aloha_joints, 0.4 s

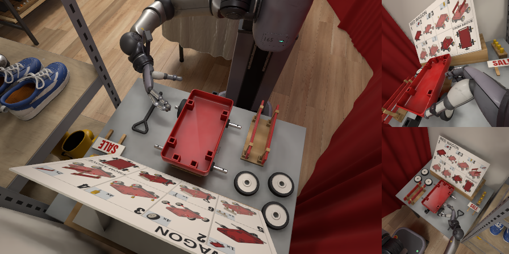R joints 143 111 46 107 129 56 -148, 435 -294 134, 7 95 -31, 97 -14 -22, 81, tips 13 -10 103, 18 88 105, 3 89 106, -11 90 102. Torso joints 650. Base. Camera 846 -149 653, -50 -11 -86, -21 98 0
[2.493, 1.929, 0.808, 1.860, 2.250, 0.974, -2.585, 1.00, 0.013, -0.010, 0.103, 0.018, 0.088, 0.105, 0.003, 0.089, 0.106, -0.011, 0.090, 0.102, 0.650, 0.000, 0.000, 0.000]

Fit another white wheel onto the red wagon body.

[2.523, 1.689, 0.787, 1.935, 2.157, 0.862, -2.612, 1.00, 0.013, -0.010, 0.104, 0.018, 0.089, 0.105, 0.003, 0.089, 0.105, -0.011, 0.089, 0.102, 0.650, 0.000, 0.000, 0.000]
